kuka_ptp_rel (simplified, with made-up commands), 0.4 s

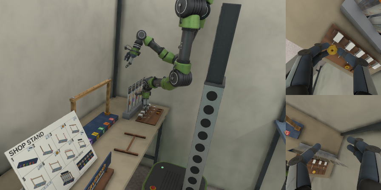R joints -13 8 115 22 -107 71, 558 -106 413, 54 -14 -83, 44 -79 42, 68, tips 0 -42 145, 12 43 147, -12 43 147. L joints -40 -8 82 16 -38 155, 348 -24 110, -2 2 -100, 57 -82 -3, 18, tips 0 17 145, 12 -18 147, -12 -18 146. Torso joints 823. Base. Camera -125 1424 794, 30 -88 -36, -93 -36 10

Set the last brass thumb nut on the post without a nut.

R: PTP_REL {A1 -2.15, A2 -12.13, A3 3.64, A4 -7.34, A5 0.05, A6 -24.66}
R: GRIP(37.0)
R: SET_thumb({thumb_x 0.0, thumb_y 9.8, thumb_z 0.0})
R: SET_index({index_x 0.0, index_y -10.4, index_z 0.0})
R: SET_middle({middle_x 0.0, middle_y -10.8, middle_z 0.0})
L: PTP_REL {A1 14.23, A2 -2.12, A3 4.97, A4 1.73, A5 -3.35, A6 -3.15}
L: GRIP(3.0)
